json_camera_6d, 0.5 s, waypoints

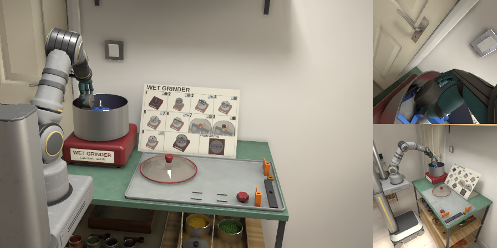R -401 -98 1487, -5 93 37, 9 -36 93, 50, tips 13 7 105, 20 70 106, 6 70 106. Base. Camera 1506, 4 -93 -37
{"arm": {"position": [-0.401, -0.098, 1.487], "rotation": [-0.995, -0.081, 0.064, 0.090, -0.361, 0.928], "gripper": 0.050, "thumb": [0.013, 0.007, 0.105], "index": [0.020, 0.070, 0.106], "middle": [0.006, 0.070, 0.106]}, "base": [0.000, 0.000, 0.000]}

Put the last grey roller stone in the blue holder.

{"arm": {"position": [-0.403, -0.054, 1.504], "rotation": [-0.994, -0.082, 0.065, 0.091, -0.359, 0.929], "gripper": 0.035, "thumb": [0.014, 0.029, 0.102], "index": [0.019, 0.058, 0.105], "middle": [0.005, 0.059, 0.103]}, "base": [0.000, 0.000, 0.000]}
